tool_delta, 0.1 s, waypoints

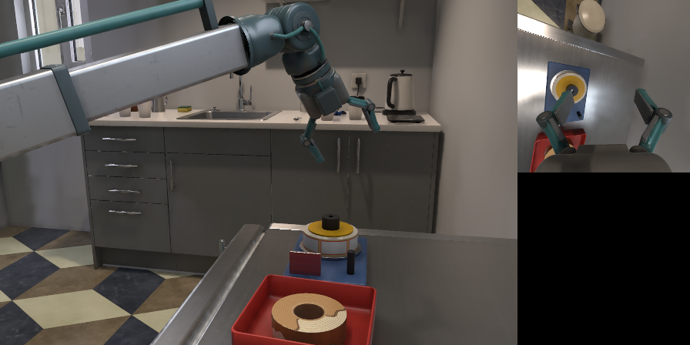R 154 140 797, 47 84 28, 87 -49 0, 96. Camera 346, 0 23 97, 100 1 0

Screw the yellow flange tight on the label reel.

R502503497497502500500
